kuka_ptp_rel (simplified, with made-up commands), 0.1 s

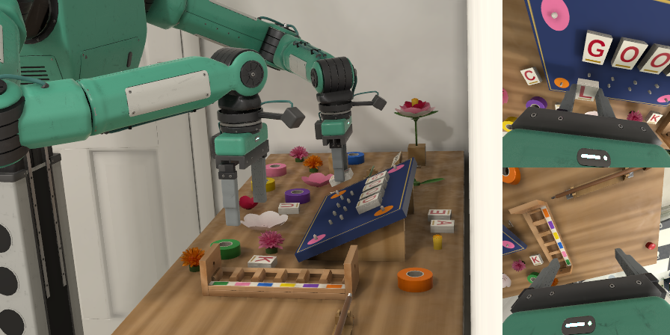R joints 57 56 -66 113 -108 94 -127, 516 -288 197, -1 -1 -100, 0 -100 1, 110. L joints 53 46 -72 106 61 -87 62, 534 224 109, 3 1 -100, 9 -100 0, 37. Torso joints 755. Base. Camera 972 -1443 578, -35 90 -25, 94 34 -8

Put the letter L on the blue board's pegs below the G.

L: PTP_REL {A1 -0.34, A2 -0.24, A3 -0.12, A4 -0.33, A5 -0.48, A6 0.35, A7 0.21}
L: GRIP(27.3)
